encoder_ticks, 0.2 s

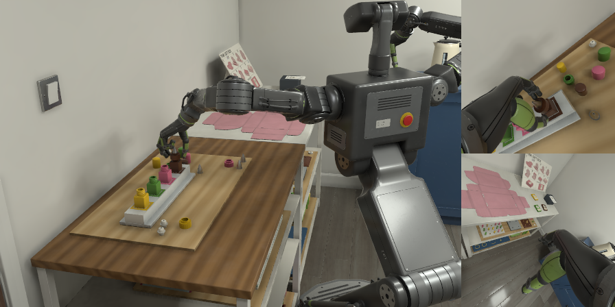R joints -1 114 33 122 -78 74 -136, 382 -306 314, 0 0 -100, 100 0 0, 96, tips 15 -12 123, 21 106 124, 4 106 125, -13 107 122, -28 104 102. L joints 54 118 -68 117 64 -56 70, 291 598 112, 0 -1 -100, -59 -81 1, 44, tips 15 -17 124, 23 -76 125, 6 -76 125, -10 -40 66, -21 -39 59. Torso joints 343. Base. Camera -1220 925 707, 88 -31 -36, -34 -94 -3
2036,3346,2422,3433,1165,2889,503,96,15,-12,123,21,106,124,4,106,125,-13,107,122,-28,104,102,2665,3393,1277,3380,2780,1408,2847,44,15,-17,124,23,-76,125,6,-76,125,-10,-40,66,-21,-39,59,343,0,0,2048

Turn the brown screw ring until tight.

2035,3346,2422,3432,1165,2888,503,96,15,-12,123,21,106,124,4,106,125,-13,107,122,-28,104,102,2658,3301,1340,3372,2734,1140,3136,44,15,-17,124,23,-76,125,6,-76,125,-10,-40,66,-21,-39,59,343,0,0,2048
